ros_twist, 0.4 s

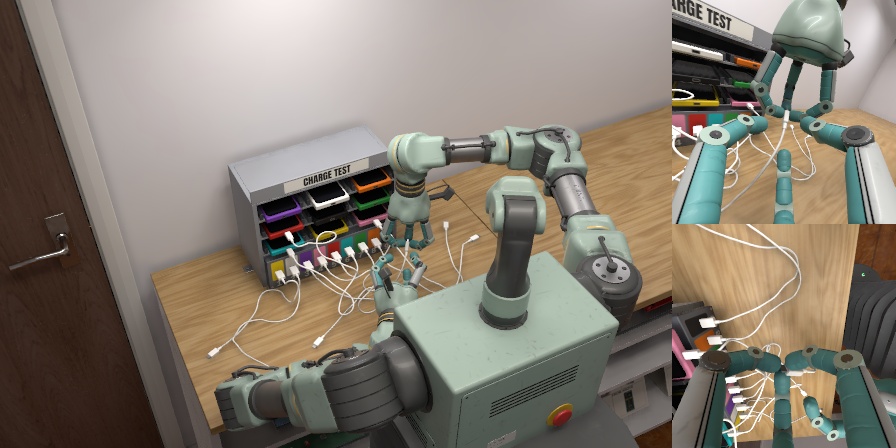R 487 -109 150, -3 2 -100, -82 57 3, 8, tips 0 -12 131, 11 4 132, -11 4 132. L 437 -71 152, 82 -58 2, -42 -57 71, 44, tips 0 30 146, 26 -15 147, -26 -15 147. Base. Camera -544 495 1253, 69 -30 -66, -42 -91 -3

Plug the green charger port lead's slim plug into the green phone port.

right_twist: {linear: {x: -0.003, y: 0.000, z: -0.001}, angular: {x: 0.26, y: 0.37, z: 0.00}}
right_gripper: {position: 0.000}
right_thumb: {thumb_x: 0.000, thumb_y: 0.000, thumb_z: 0.000}
right_index: {index_x: 0.000, index_y: 0.000, index_z: 0.000}
right_middle: {middle_x: 0.000, middle_y: 0.000, middle_z: 0.000}
left_twist: {linear: {x: 0.004, y: -0.006, z: -0.015}, angular: {x: -0.24, y: -0.33, z: -0.04}}
left_gripper: {position: 0.044}
left_thumb: {thumb_x: 0.000, thumb_y: 0.000, thumb_z: 0.000}
left_index: {index_x: 0.000, index_y: 0.000, index_z: 0.000}
left_middle: {middle_x: 0.000, middle_y: 0.000, middle_z: 0.000}
cmd_vel: {linear: {x: 0.000, y: 0.000}, angular: {z: 0.000}}
